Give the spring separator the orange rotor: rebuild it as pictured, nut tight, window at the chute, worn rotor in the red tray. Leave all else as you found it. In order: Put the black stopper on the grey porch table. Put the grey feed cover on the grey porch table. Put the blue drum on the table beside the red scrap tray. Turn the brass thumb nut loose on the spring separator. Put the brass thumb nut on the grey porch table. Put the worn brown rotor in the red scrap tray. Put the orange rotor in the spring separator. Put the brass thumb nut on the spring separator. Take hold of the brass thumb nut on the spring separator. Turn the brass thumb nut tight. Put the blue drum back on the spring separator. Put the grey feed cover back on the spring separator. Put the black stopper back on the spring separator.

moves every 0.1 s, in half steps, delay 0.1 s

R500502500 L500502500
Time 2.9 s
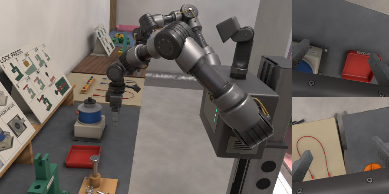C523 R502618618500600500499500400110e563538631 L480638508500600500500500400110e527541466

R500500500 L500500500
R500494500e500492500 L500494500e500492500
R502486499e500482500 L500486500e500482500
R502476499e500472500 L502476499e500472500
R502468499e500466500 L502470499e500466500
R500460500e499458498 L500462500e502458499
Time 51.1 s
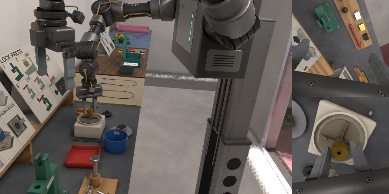C523 R446645535500600500410500457036e456537581 L451558403500600500573500431110e507471380

R500502500500612500500
R500502500500612500500
R500502500500612500500
R500502500501612502500
R500502500501612502500
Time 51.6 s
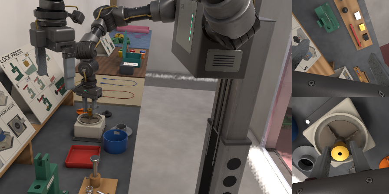C523 R446645535501600500414501551036e458544586 L451558403500600500573500431110e507471380

R500502500500612500500e507518508
R500502500500612500500
R500502500500612500500
R500502500500612500500
R500502500500612500500
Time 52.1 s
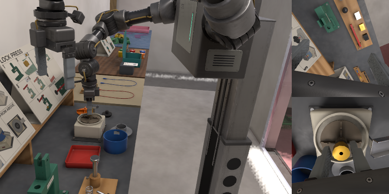C523 R446645535500600500493500600036e460549588 L451558403500600500573500431110e507471380

R502504499500612500500e503508501
R500504500500612500500e497496499
R500502500500610500500
R500502500500612500500e499498498
R502502499500612500500
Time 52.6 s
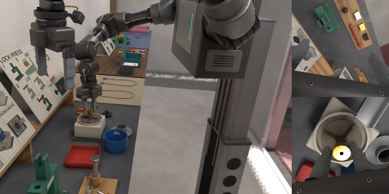C523 R446645535500600499578501563036e461552589 L451559403500600500573500431110e507471380

R500500500500614500500e496492495
R503502501500612500500e497496499
R498500501500612500500
R500502500499612498500e499500498
R500502500500614500500
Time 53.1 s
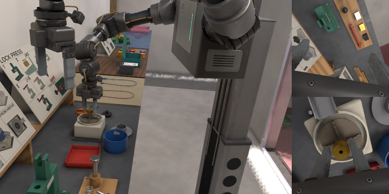C523 R446645535499600500596501472036e461552589 L451559403500600500573500431110e507471380

R499502498500608500500e496492495
R503504501500592500500e497494497
R498500501500570500500
R502502499500540500500
hold
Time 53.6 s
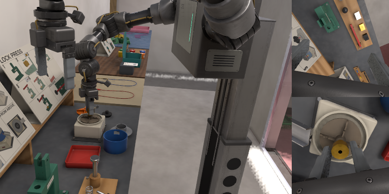C523 R446645535500600500544500410036e461551588 L451559403500600500573500431110e507471380

R501502502500502500500
R500502500500500500486
R500502500
hold
hold
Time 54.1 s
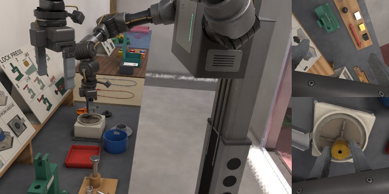C523 R446645535500600500537500407032e461552588 L451558403500600500573500431110e507471380

hold
hold
R500502500500494500500
R500502500500458500504
R500502500500416500500
R500502500500392500500e490472495
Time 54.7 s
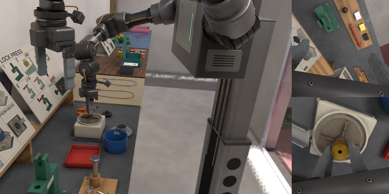C523 R446645535500600500553500415029e461552588 L451558403500600500573500431110e507471380

R500502500500388500500
R501502502500390500500
R499502503500388500500
R499502503500388500500e491472490
R499502503500388500500
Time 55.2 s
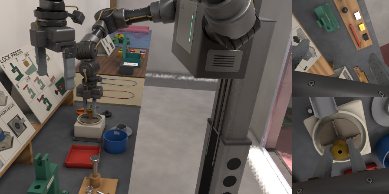C523 R447645535500600500600500495029e459546587 L451558402500600500573500431110e507471380

R497502503500388500500
R496502501500386500500
R496502501500388500500
R494502502500390500500e491468484
R494502502500390500500
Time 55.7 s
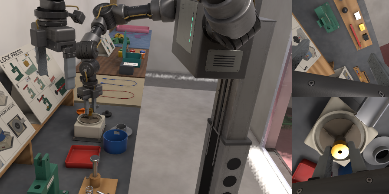C523 R447645535500600499561500579029e457540584 L451558403500600500573500431110e507471381

R494502502501388502500e494478489
R494502500501388502500e498490494
R494502500501388502500e500496500
R494502500501386502500e500496500
R493502498499388503500e500500500
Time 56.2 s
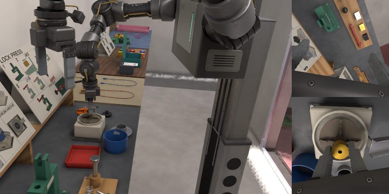C523 R447645536501600500469500595029e456536582 L451558403500600500573500431110e507471381

R493502498498388501500e500498500
R495502497498388501500e500502500
R494502495498388501500e500500500
R494502495498388501500e501502502
R496502495498388501500
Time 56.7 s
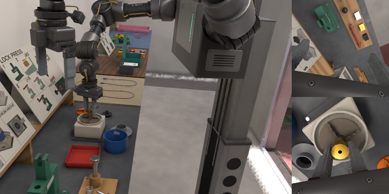C523 R447645536501600501404500529029e456536582 L451558403500600500573500431110e507471380

R496502495498388501500e500502500
R496502495498386501500e500502500
R498502494497390499500
R498502494497406499500
R499502496500430500500
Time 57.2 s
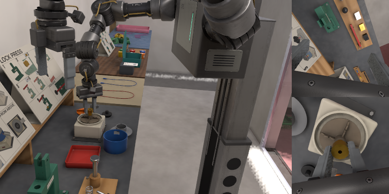C523 R446645536500600501421500439029e456536581 L451558403500600500573500431110e507471380

R499502496500460500500
hold
hold
hold
R501502496500500500510
R501502496500500500507
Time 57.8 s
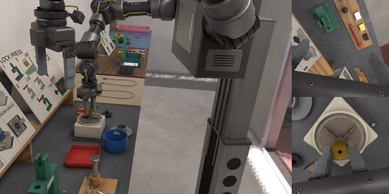C523 R446645536500600501438500421029e455534580 L451558403500600500573500431110e507471380

hold
hold
R500502500500524500500
R501502502500566500500
R501502502500598500500
